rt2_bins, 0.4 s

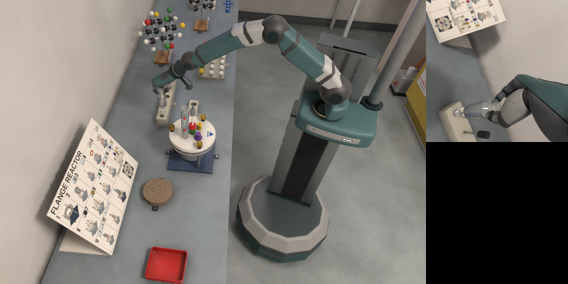R 158 -708 202, -28 -22 -93, 53 -84 5, 7, tips 15 30 124, 17 60 126, 7 44 67. Base. Camera 1177 -126 1173, -64 -20 -74, -35 93 5

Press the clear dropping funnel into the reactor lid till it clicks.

0 151 163 174 128 128 138 255 129 128 128 128 128 128 128 128 127 128 128 128
